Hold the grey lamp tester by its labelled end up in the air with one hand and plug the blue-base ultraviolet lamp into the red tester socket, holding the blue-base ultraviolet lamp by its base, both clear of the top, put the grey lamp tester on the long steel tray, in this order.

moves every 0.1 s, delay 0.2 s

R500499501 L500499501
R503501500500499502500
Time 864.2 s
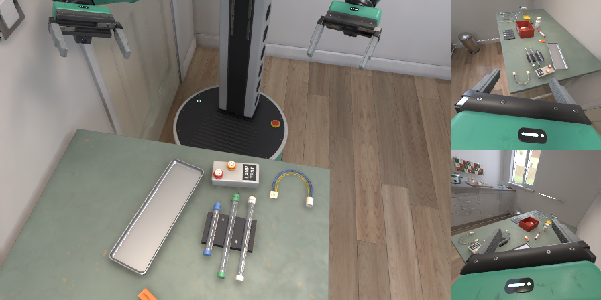C554 R436613388544508411419462456110e438646518 L561631406461550422415514551110e581635537

R507505498501499505500
R513510494503498509500
R520516490504496514500
R525520487504495517500
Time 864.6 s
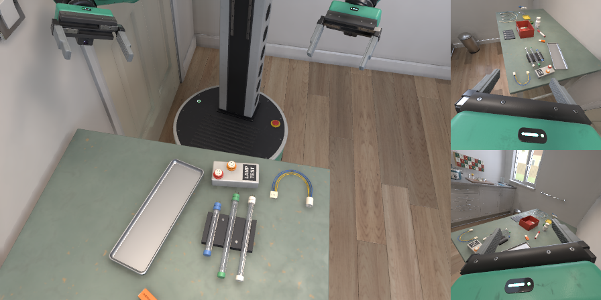C554 R439616386545513412423456454110e438646517 L561631406462550422415514551110e581635537

R526521486505495518500
R527521486505495518500
R527522486505495518460
R526521486505495518460
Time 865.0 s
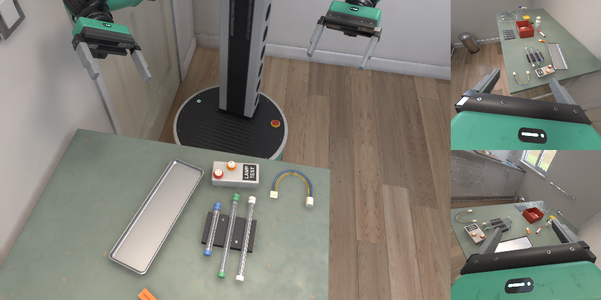C554 R451625380546531417440441445110e436644511 L561631406462550422415514551110e581635537

R526521487505495518460
R526521487505495518460
R526521486505495518467
R525521486505495518500
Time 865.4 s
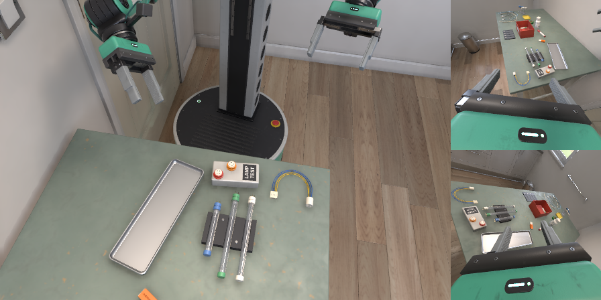C554 R462635373541549423463432437044e437642502 L561631406462550422415514551110e581635537

R525521487505495518500
R525521487505495518500
R525520487505495518500
R524520487505495518500
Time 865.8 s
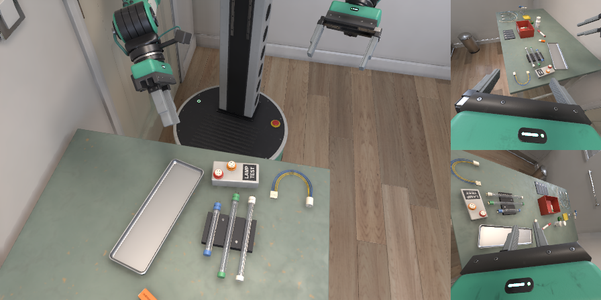C554 R474645367531564430488430430032e441638492 L561631406462550422415514551110e581635537

R524520486505495518500e510485474
R525520486504495517500e512483473
R524520487504495517500e512481472
R524519487505495518500e506477467 L498500501500502500500
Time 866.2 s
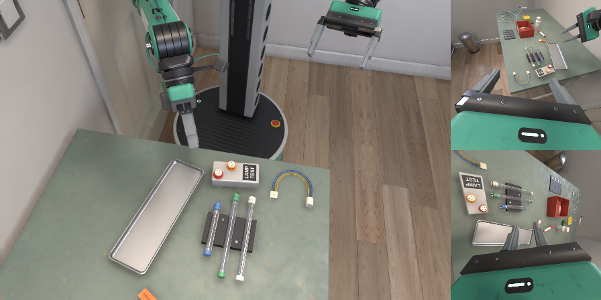C554 R485655360517576437512435425032e446632481 L561631406462550422415514551110e581635537

R523518488505495518500e503472463 L495502499500504500500
R517514490504496514500e504473469 L490505495501508500500
R511508494503497510500e506479479 L485509491502513500500
R506504498502486514500e495483482 L480513487502516501500
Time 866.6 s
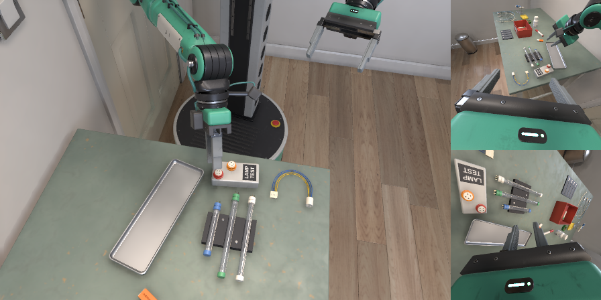C554 R495663354501582442533445423032e449621467 L559632405457551425419513556110e585635534

R503501501501469522500e484484484 L476515484502516501467
R498499501502459528500 L475516482502516500500
R498499502502455530500 L474517482502516500500
R500499502502455530500 L475517482502516501500
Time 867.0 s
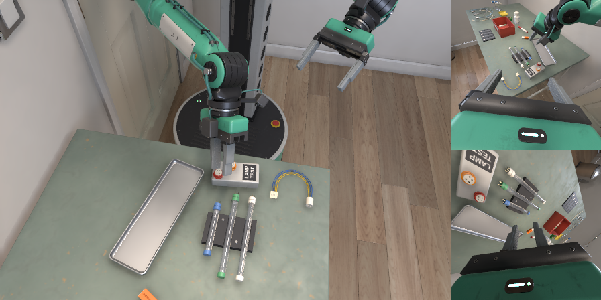C554 R496665353497582444575464444032e444614460 L549639397440553440435511575081e596638519

R500498502502455530500 L475517482502516501500
R500498501502455530500e487480485 L476517482502516500500
R500499501502456530500 L476517482502516500500
R499499502502456531500 L475517482502516501500
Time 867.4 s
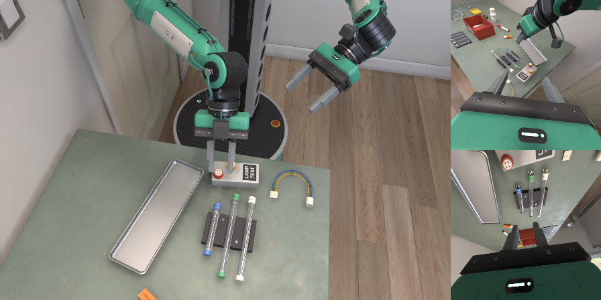C554 R496665353497582443599508507032e438607455 L538648388427554458455507589077e600640500

R499499502502455530500 L475517483502516501500
R499498502502455530500e494477487 L476516483502516500500
R500498502502456530500 L477516483502516500500
R500499501502456530500 L479515484502516500500
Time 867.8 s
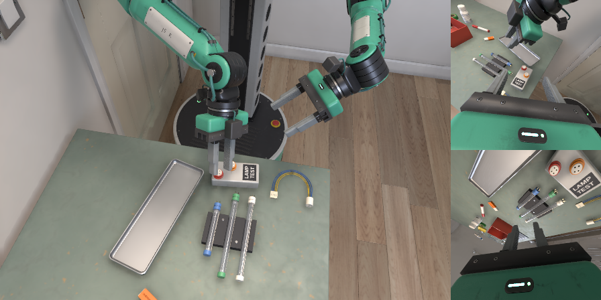C554 R496665353497583444560547565032e434598449 L528656380419554480478504598077e599640480

R500499502502455530500 L482513487502516500500
R500498502502455531500 L487509492501513500500
R500499502501455531500e503478490 L492505496501509500500
R500499502501455530500 L496502499500505500500
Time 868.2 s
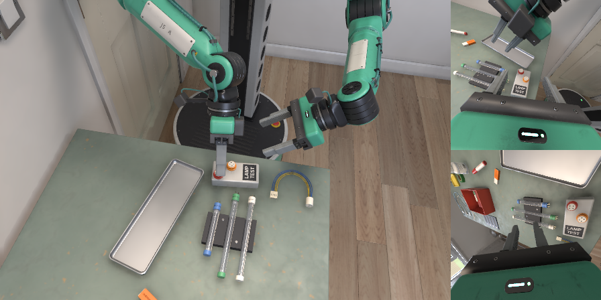C554 R496665353497583444481555582032e433589445 L520662373416554501501501600077e594638463

R499498502502456530500
R499498502502456530500
R499498502502456530500
R499499502501467522500e507485494 L499499501
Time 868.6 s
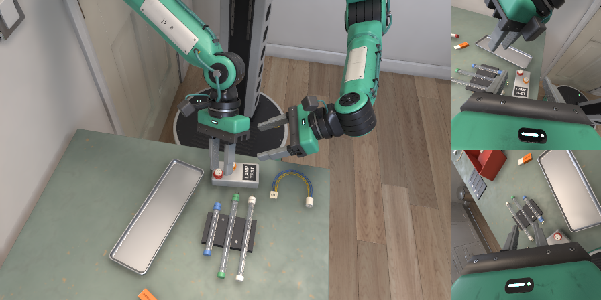C554 R496665353497582443415528545032e435580441 L519663373416554505506500600077e593637460

R499499502501485510500
hold
hold
hold
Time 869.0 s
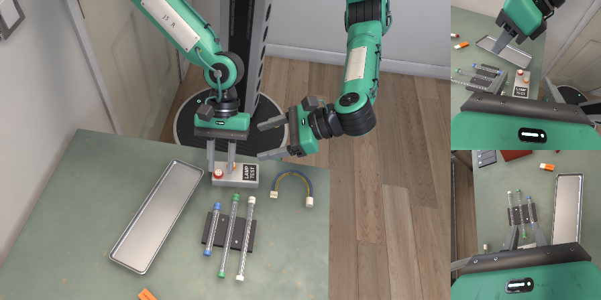C554 R496665353497583444402509517032e436576440 L519663372416554505506500600077e593637460

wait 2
R499498503 L499498503
hold
L499498502
hold
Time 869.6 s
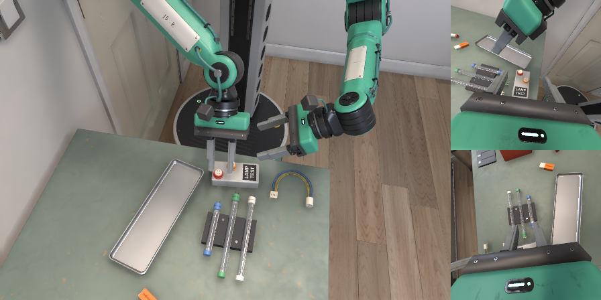C554 R496664354497583444402509518032e435576440 L519663373416554505506500600077e593637460

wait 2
R500502502e502506500 L500503501e499503497
R500509502e502513500 L500509501e499510497
R499517501e503520500 L499516502e498517497
R499523501e504524501 L499522501e498520497
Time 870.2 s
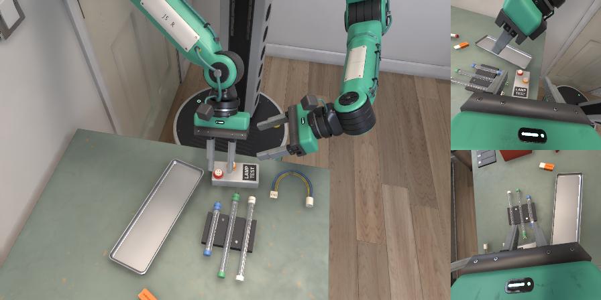C554 R496666354497583444402509518032e436578440 L519664373416554505506500600077e593639460

R499524501e504525501 L500525501e498520497
R500520502e503523501 L500521501e498520497
R500519502e502522500 L499519502500500500500e498520498
R499519502e502522500 L499518502e498520497
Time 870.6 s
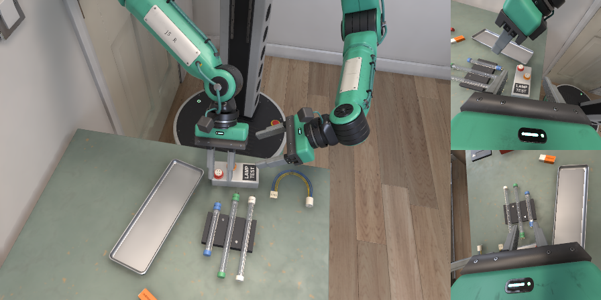C554 R496676353497583444402509518032e436588440 L519674373416554505506500600077e593648460

R499519502e502522500 L499519502e498520497
R500518502e502521500 L500519501e499520497
R500518501e502522500 L500519501e499520497
R500518501e502521500 L500517501e499520497
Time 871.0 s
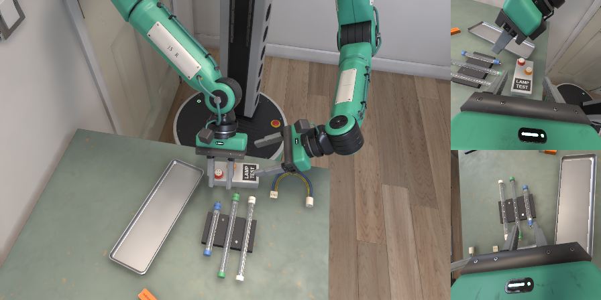C554 R496685354497583444402509518032e436597440 L519683373416554505506500600077e593657460

R499514502e500519499 L499514501e499519497
R499507502e500512499 L499508501e500514497
hold
hold
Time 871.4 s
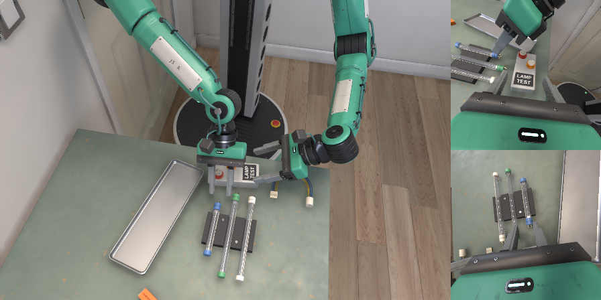C554 R496692354497583444402509518032e435604440 L519691373416554505506500600077e593665460

L500499502
hold
hold
R498503499 L496504501500500499500
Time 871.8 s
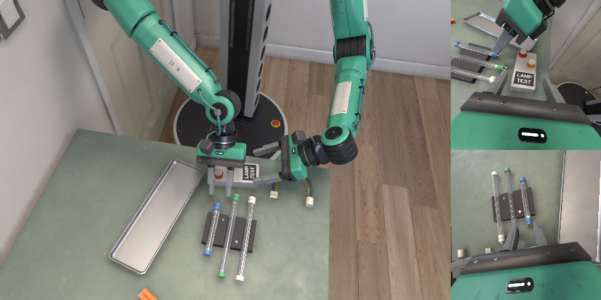C554 R496692354497583444402509518032e435604439 L519691373416554505506500600077e593665460

R496507496 L491509502
R495512494 L487514502500500499500
R495514493499500500500 L485517502500500499500
R497513492 L486517502
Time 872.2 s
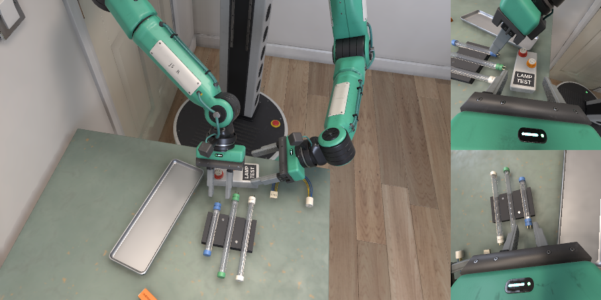C554 R495695352497583444402509518032e437606440 L517694373417555505506500600077e591666460

R498511493 L488515502500500499500
R499508495 L491511502
R500505497 L494507502
R499502499
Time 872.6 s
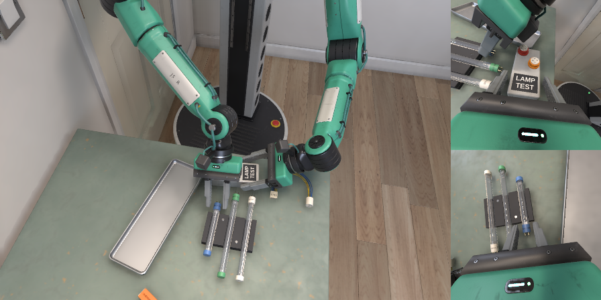C554 R494701348497583444402509518032e442611442 L511701373417556505506499600077e587667459

L499500501
hold
R500498502500500500493 L500499501500500500492
hold
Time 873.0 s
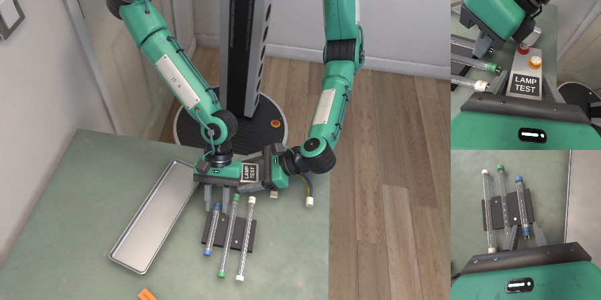C554 R494702347497582443402509518032e443612442 L510703373417556505506500600077e586667459

hold
R499499502 L499499501
R499499502500500500475 L499499501500500500460
L499499501500500500460
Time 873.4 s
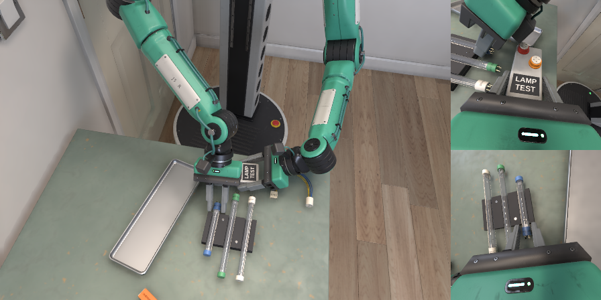C554 R494702348497583444402509518025e443612442 L510703373417556505506499600069e586667459

L500499501500500500490
L500499501500500500490
R499498501 L500499501500500500490
R499494501
R500487502
R500478502
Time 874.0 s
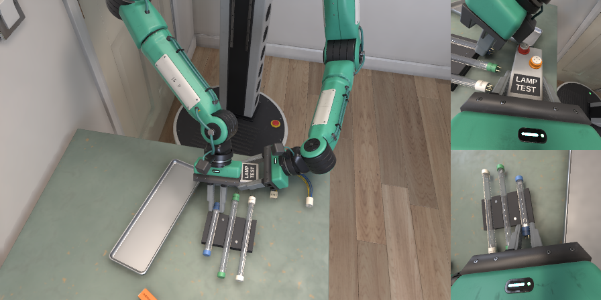C554 R494702347497583444402509518017e443611442 L510703373417556505506499600062e586667459

R501471502499499499500 L499498501
R505469502497495497500 L499494502
R509471502495491495500e480483497 L499490502
R514474503493488493500e480486499 L500487501
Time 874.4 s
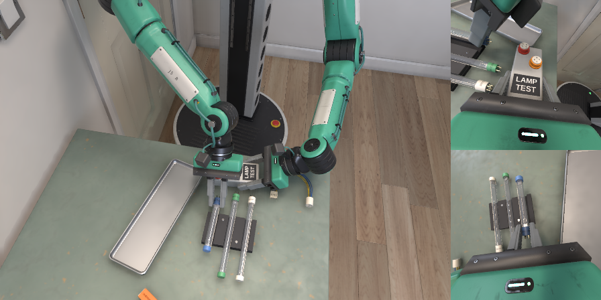C554 R495692348499582443402510516017e436604440 L510703373417556506506499600062e586667459

R516476504492486492500 L500484501
R517477504491485491500 L500483501
R518477504491485491500 L501483501500501501500
R518478505492485491500 L504482500501501505500
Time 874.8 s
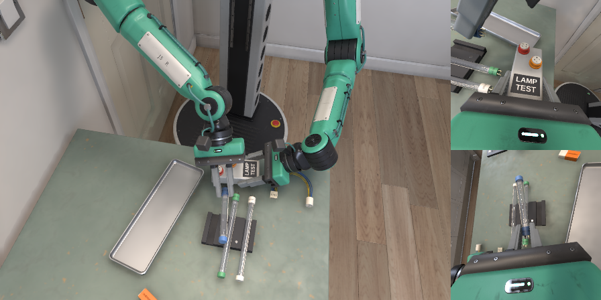C554 R501681348519575436402521496017e426600440 L510697373418556505506499600062e588667459

R517477505492485491500 L508482499503501508500
R517477505491485491500 L512483499505501510500
R517477506491486491500 L514482498506501511500
R517477507492486491500 L516482497506501512500
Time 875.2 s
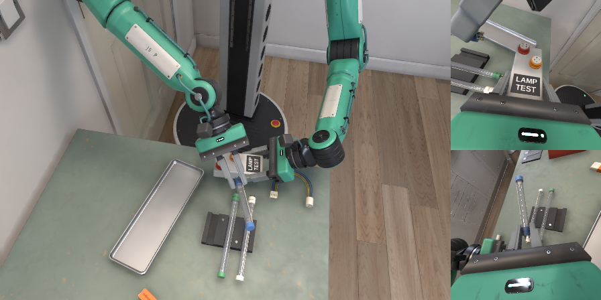C554 R509672350543562434410531471017e420599441 L513690373413549508508497600062e589666458

R517477507492485491500 L517482497506501512500
R517477506491485491500 L517482498506502512500
R517477507491485491500 L517482498506502512500
R516476507491485492500 L517481497506501512500
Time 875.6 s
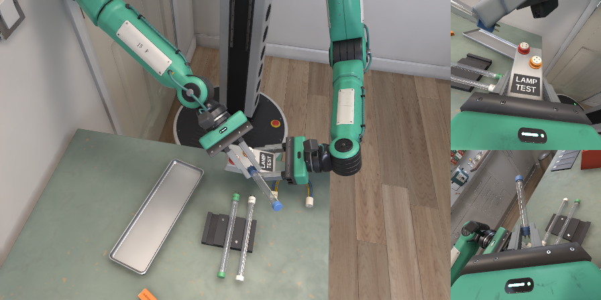C554 R517662352564547440423538448017e417598442 L520683372406532514511489599062e590665456

R516476507492486492500 L517481497506501512500
R516476508492486491500 L517482498506502512500
R516477509491485491500 L517483498506502512500
R514480508491485491500 L514484498505501510500
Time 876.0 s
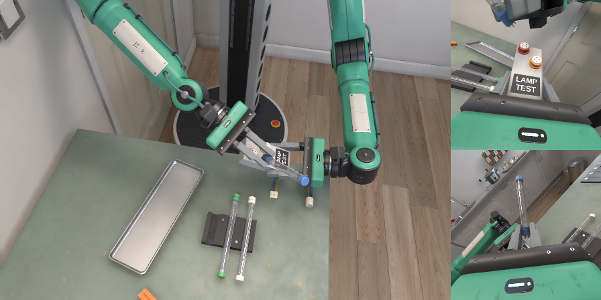C554 R524652354581531451442538428017e419596441 L528675370403513518516482597062e590664453

R513485509492486491500 L510487498504501508500
R509493510492486491500 L505492500502501505500
R504501509491486492500 L502496501501500503500
R501507509492487492500e527518500
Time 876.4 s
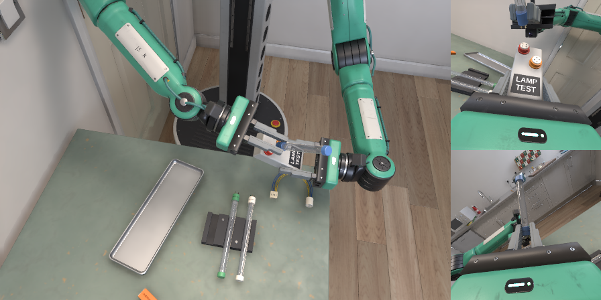C554 R531645358594514468465535413017e424599440 L534670369402498521521478595062e589663451

R499509508494489493500e528518501
R499507506496493496500
R499504504498497498500
R499500503
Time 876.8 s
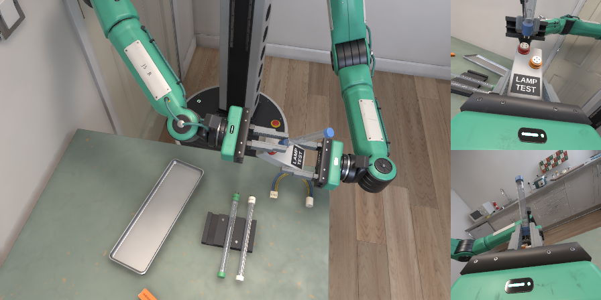C554 R531648361599501485485528405017e433606441 L534670369402496521521477595062e589663451

hold
hold
hold
hold
